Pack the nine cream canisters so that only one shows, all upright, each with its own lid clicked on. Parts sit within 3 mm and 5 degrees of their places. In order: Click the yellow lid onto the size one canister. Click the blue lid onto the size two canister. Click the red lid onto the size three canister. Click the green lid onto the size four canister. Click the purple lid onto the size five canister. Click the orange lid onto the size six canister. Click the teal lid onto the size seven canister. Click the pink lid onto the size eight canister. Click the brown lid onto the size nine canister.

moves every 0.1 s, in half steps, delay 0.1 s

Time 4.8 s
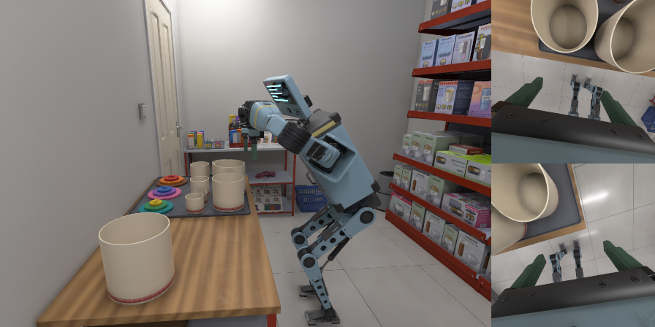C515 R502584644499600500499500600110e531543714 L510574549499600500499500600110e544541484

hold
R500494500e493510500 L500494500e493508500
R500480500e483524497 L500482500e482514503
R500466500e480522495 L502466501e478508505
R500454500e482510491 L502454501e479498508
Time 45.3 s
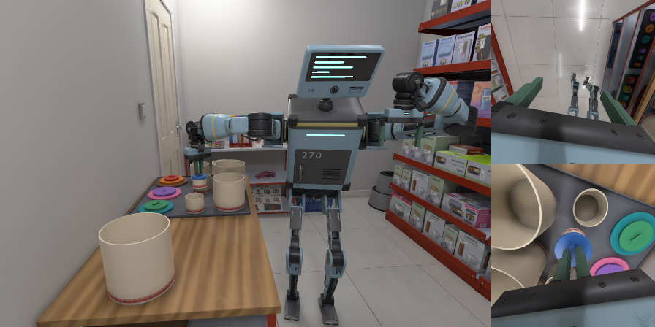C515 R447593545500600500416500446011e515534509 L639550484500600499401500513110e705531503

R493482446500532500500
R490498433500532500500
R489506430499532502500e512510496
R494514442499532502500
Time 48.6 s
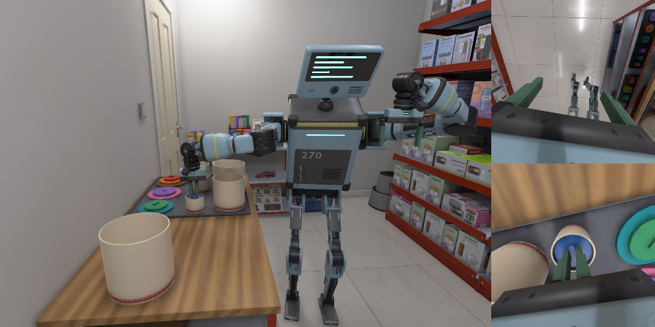C515 R444614525501600500400501492011e518549506 L639550484500600499401500513110e705531502

hold
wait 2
R500500500500500500516
hold
hold
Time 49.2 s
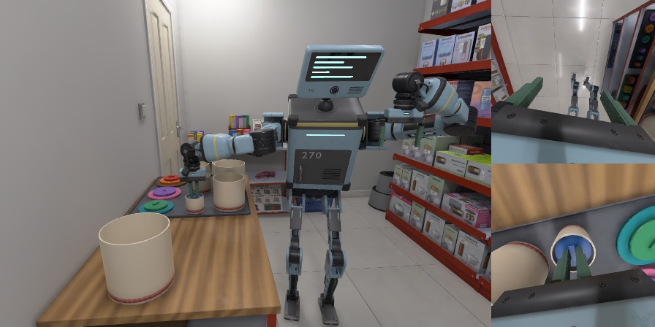C515 R444614525501600499400501491012e518549506 L639550484500600499401500513110e705531502

hold
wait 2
R500480500
R498460503500502500500
R492448516500514500500
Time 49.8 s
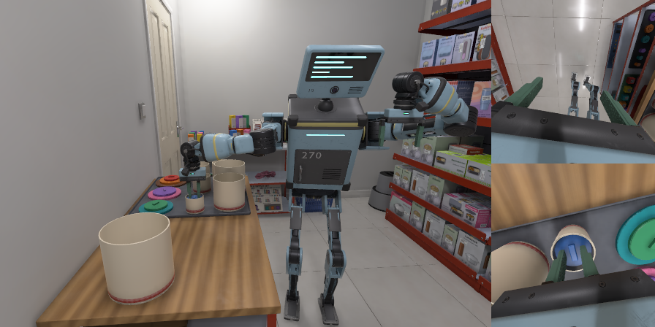C515 R444614525501600500400501491027e518548506 L639550484500600499401500513110e705531502

R482448533500528500500
R469460558500532500500
R457478577502532501500
R453492586503534499500e429490524
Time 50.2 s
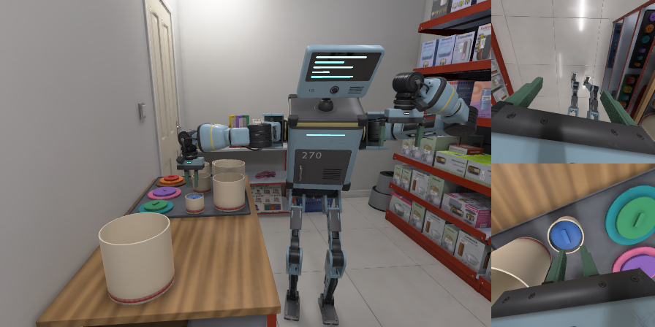C515 R440602532500600499400501508027e513543508 L639550484500600499401500513110e705531503

R452498588500534500500
R452502588500534500500
R451502587500532500500
R451502587502532501500
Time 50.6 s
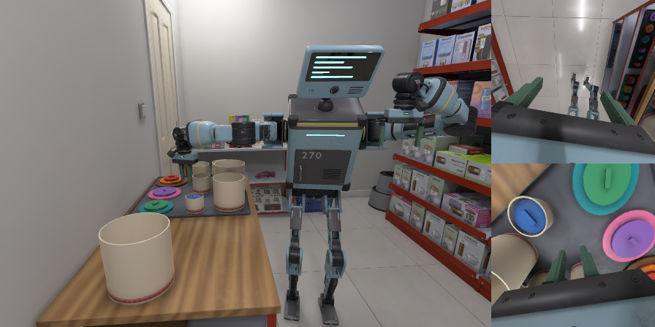C515 R430602551501600500406501533027e497542514 L639550484500600499401500513110e705531502

R452502588501534503500
R453504586501534503500
R453504586500532500500
R451504587500532500500
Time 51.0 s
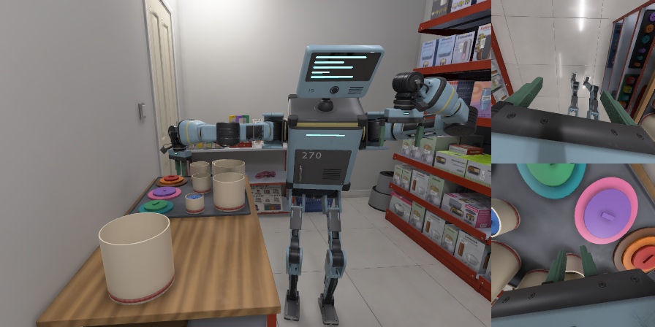C515 R420602570500600500417500556027e481543524 L639550484500600499401500513110e705531502

R451502587501534503500
R453502586501534503500
R453502586500532500500
R452504588500532500500
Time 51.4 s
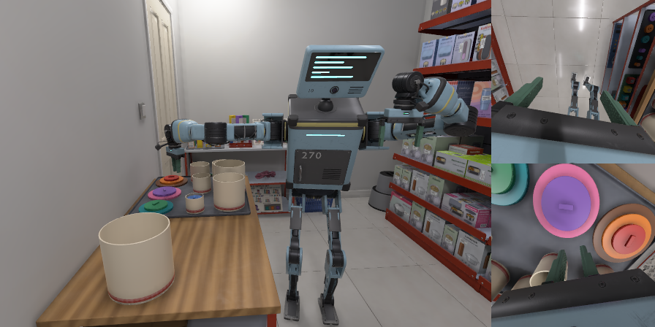C515 R410603587500600500431500572027e468544539 L639550484500600499401500513110e705531502

R451506587501534503500
R452508585501534503500
R455514580501532503500
R462524568501532503500
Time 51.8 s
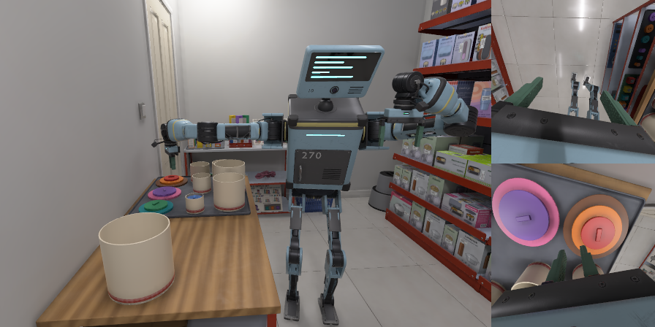C515 R399605608501600500454500589027e457546558 L639550484500600499401500513110e705531502

R472532553501532503500
R484534530499526502500
R493530512499518502500
R497518501502510501500
